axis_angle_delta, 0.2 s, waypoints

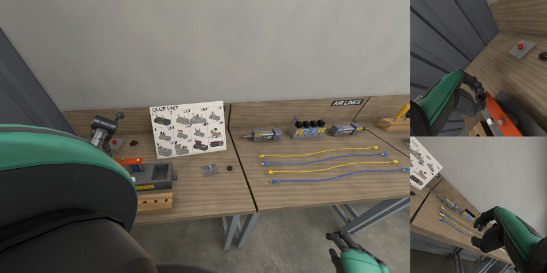R 365 -168 184, 70 11 -71, 65 31 69, 19, tips 15 30 124, 24 64 125, 6 64 125, -10 40 66, -22 39 59. L 191 663 182, 0 1 -100, 42 -91 -1, 21, tips 14 -27 124, 25 -62 126, 6 -65 125, -10 -43 56, -22 -41 51. Base. Head 34 40. Camera 72 48 668, 63 44 -64, 56 -83 0

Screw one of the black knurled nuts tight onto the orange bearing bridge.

right position: 0.1 0.0 0.0; gripper: 2.0; ring: 0.0 0.0 0.0; little: 0.0 0.0 0.0
left position: 0.1 0.0 0.0; rotation: -0.43 0.67 -0.61 0.1; gripper: 0.6; thumb: 0.2 -1.6 -0.4; index: -0.2 0.9 -0.3; middle: 0.0 0.6 -0.2; ring: 0.0 0.1 0.0; little: 0.1 0.1 0.1
base: 0.0 0.0 0.0
head: -0.1 0.0
